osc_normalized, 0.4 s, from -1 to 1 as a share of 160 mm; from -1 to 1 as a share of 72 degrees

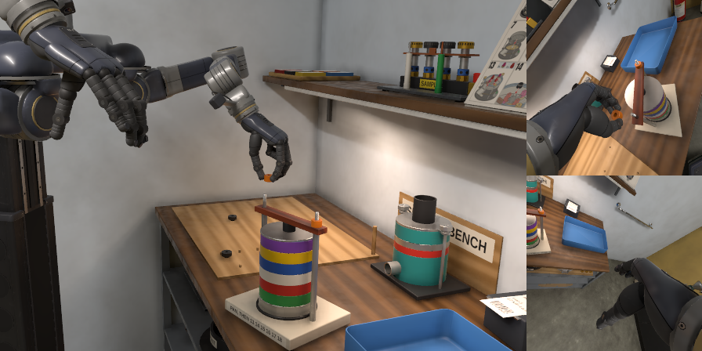R 340 -431 474, 0 0 -100, 100 0 0, 96, tips 15 -12 123, 21 106 124, 4 106 125, -13 107 122, -28 104 102. L 478 73 308, 0 0 -100, -99 13 0, 14, tips 15 -33 124, 24 -61 125, 6 -63 125, -10 -43 56, -22 -42 51. Base. Camera 683 -1071 589, -18 95 -24, 98 19 2

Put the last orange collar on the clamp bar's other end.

[0.000, 0.000, 0.000, 0.000, 0.000, 0.000, -1.00, 0.000, 0.000, 0.000, 0.000, 0.000, 0.000, 0.000, 0.000, 0.000, 0.000, 0.000, 0.000, 0.000, 0.000, 0.000, -0.019, -0.121, 0.010, -0.004, 0.001, -0.026, 1.00, 0.000, 0.000, 0.000, 0.000, 0.000, 0.000, 0.000, 0.000, 0.000, 0.000, 0.000, 0.000, 0.000, 0.000, 0.000, 0.000, 0.000, 0.000]
